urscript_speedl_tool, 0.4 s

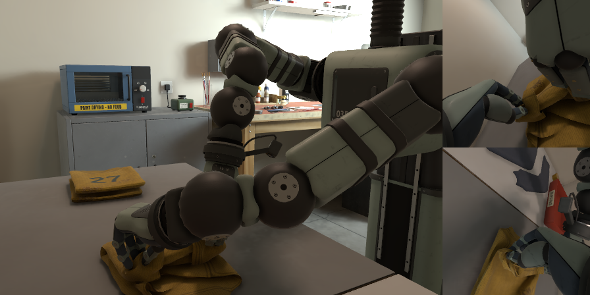R -7 247 549, -20 93 31, -3 31 -95, 0, tips 13 37 104, 17 48 105, 4 45 106, -10 41 102. L -113 251 493, -22 90 37, 76 39 -52, 1, tips 13 -31 105, 18 -43 105, 7 -45 106, -11 -38 102. Base. Camera 310, 0 19 98, 100 -1 0

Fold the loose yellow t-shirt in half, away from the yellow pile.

speedl(in_tool([0.027, 0.051, 0.015, 0.05, -0.03, 0.00]), a=5) # right
rq_move(255) # right
set_thumb([0.000, 0.000, 0.000]) # right
set_index([0.000, 0.000, 0.000]) # right
set_middle([0.000, 0.000, 0.000]) # right
set_ring([0.000, 0.000, 0.000]) # right
speedl(in_tool([-0.025, 0.048, 0.014, 0.05, 0.02, 0.00]), a=5) # left
rq_move(255) # left
set_thumb([0.000, 0.000, 0.000]) # left
set_index([0.000, 0.000, 0.000]) # left
set_middle([0.000, 0.000, 0.000]) # left
set_ring([0.000, 0.000, 0.000]) # left
set_base([0.000, 0.000, 0.000])
